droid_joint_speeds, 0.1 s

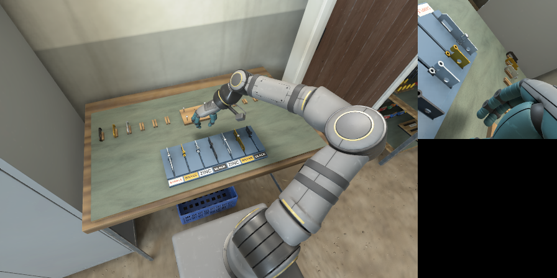R joints 74 54 79 104 -18 49 -79, 483 -12 71, 15 1 -99, 22 97 4, 25, tips 13 21 105, 20 58 106, 6 58 105. Torso joints 507. Base. Camera 10 134 622, 58 -20 -79, -32 -95 0

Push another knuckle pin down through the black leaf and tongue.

[-0.81, 0.13, -0.51, -0.91, 0.02, 0.22, 0.57, 0.69, 0.000, 0.000, 0.000, 0.000, 0.000, 0.000, 0.000, 0.000, 0.000, 0.000, 0.000, 0.000, 0.00]
